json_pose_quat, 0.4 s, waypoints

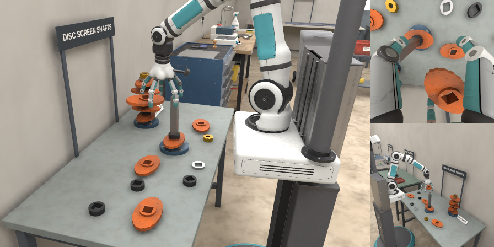R 461 -204 288, 3 -9 -100, 84 54 -2, 152, tips 0 -83 147, 79 -26 147, 53 67 146, -53 66 146, -79 -25 147. Base. Camera 215 965 703, 11 -91 -41, -99 -14 2
{"arm": {"position": [0.461, -0.204, 0.288], "rotation": [0.036, 0.480, 0.876, -0.031], "gripper": 0.152, "thumb": [0.000, -0.083, 0.147], "index": [0.079, -0.026, 0.147], "middle": [0.053, 0.067, 0.146], "ring": [-0.053, 0.066, 0.146], "little": [-0.079, -0.025, 0.147]}, "base": [0.000, 0.000, 0.000]}

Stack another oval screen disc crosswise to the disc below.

{"arm": {"position": [0.417, -0.239, 0.316], "rotation": [0.016, 0.603, 0.797, -0.028], "gripper": 0.138, "index": [0.080, -0.025, 0.146], "middle": [0.025, 0.063, 0.149], "ring": [-0.026, 0.063, 0.149], "little": [-0.079, -0.026, 0.146]}}
